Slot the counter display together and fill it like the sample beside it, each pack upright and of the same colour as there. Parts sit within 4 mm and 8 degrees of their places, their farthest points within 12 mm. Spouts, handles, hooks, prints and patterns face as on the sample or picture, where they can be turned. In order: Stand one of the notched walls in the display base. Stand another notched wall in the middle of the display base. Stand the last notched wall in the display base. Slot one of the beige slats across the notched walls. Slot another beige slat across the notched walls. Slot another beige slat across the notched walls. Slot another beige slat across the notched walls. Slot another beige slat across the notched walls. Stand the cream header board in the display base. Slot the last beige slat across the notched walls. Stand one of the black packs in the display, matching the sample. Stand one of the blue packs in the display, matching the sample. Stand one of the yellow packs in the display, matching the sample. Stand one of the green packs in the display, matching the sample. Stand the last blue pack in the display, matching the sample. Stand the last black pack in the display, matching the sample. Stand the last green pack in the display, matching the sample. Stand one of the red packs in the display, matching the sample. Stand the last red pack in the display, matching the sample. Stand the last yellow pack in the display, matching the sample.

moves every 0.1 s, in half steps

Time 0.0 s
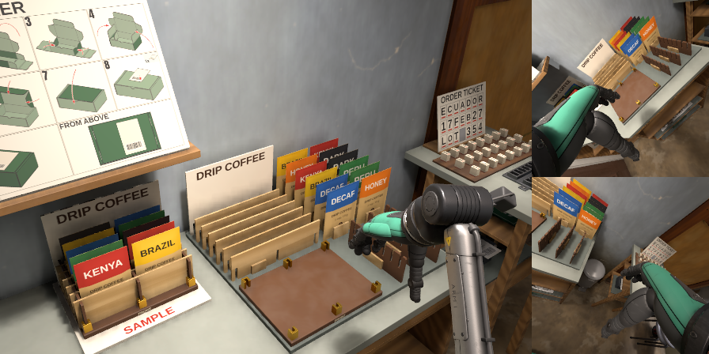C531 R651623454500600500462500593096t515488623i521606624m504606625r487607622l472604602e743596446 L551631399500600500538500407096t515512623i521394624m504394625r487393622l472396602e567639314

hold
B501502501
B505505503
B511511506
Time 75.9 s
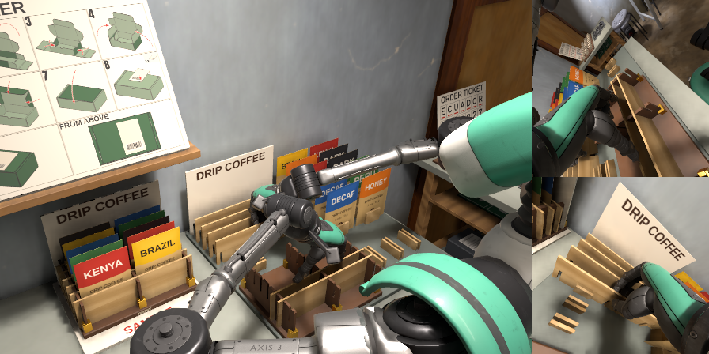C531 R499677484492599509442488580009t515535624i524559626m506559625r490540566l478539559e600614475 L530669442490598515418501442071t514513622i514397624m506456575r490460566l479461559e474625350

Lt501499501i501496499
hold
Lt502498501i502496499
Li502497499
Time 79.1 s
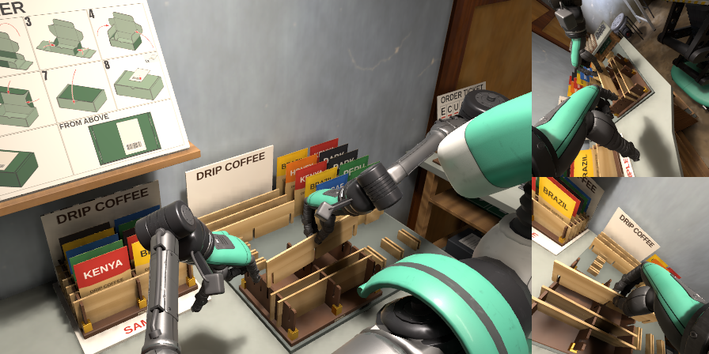C531 R527654446493599509441489580000t515540624i524553626m505555625r490543556l478542551e609601478 L485650404490598515419500442072t515512623i515394624m506456575r490460566l479461559e486611305

Ri497489495l501499502
hold
hold
Rl501499502
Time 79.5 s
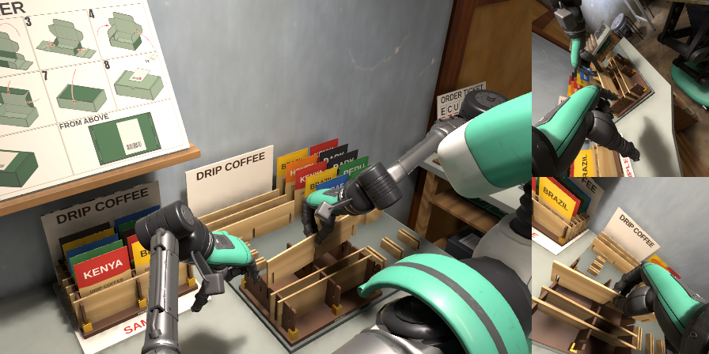C531 R527654446493599509441489580000t515540624i524553625m505555625r490543556l479541552e609601478 L485650404490598515419500442072t515512623i515394624m506456575r490460566l479461559e486611305

Ri497491497
Rl501499501
hold
hold
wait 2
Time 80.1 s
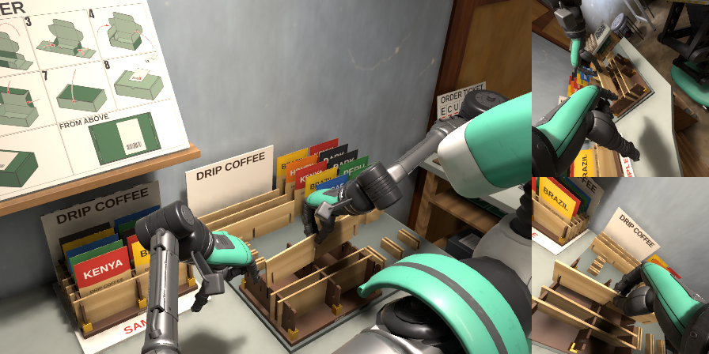C531 R527654446493599509441489580000t515540624i524554626m505555625r490543556l479539553e609601478 L485650404490598515419500442072t515512623i515394624m506456575r490460566l479461559e486611305

R502502501495504506500
R502504501491508513500
R503502502490506510500
hold
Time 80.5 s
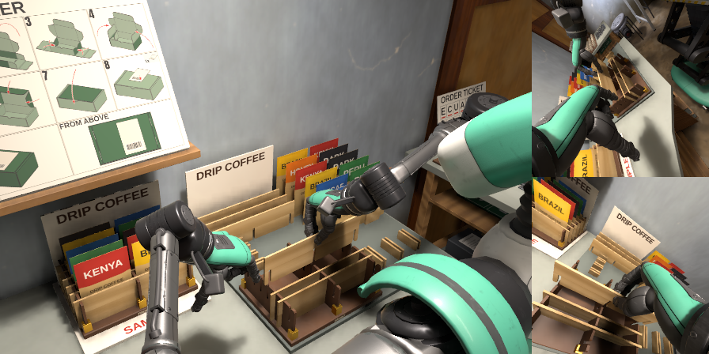C531 R527655446488599504445490583000t515540624i524554626m505555625r490543556l479539553e611603479 L485650404490598515419500442072t515512623i515394624m506456575r490460566l479461559e486611305

hold
hold
R498502499
hold
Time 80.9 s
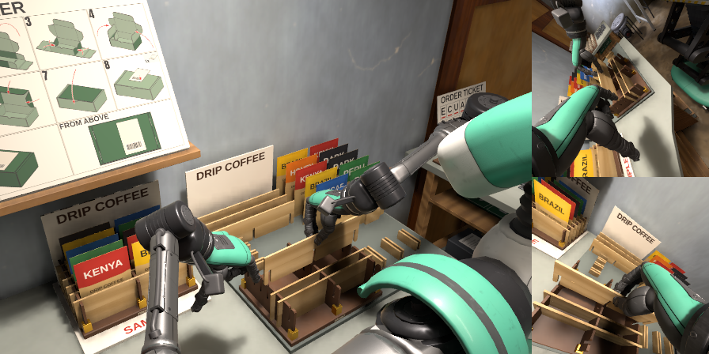C531 R527655446488599503445490583000t515540624i524554626m505555625r490543556l479539553e611603479 L485650404490598515419500442072t515512623i515394624m506456575r490460566l479461559e486611305

R501504498
R501506498
R501516498
R500524500
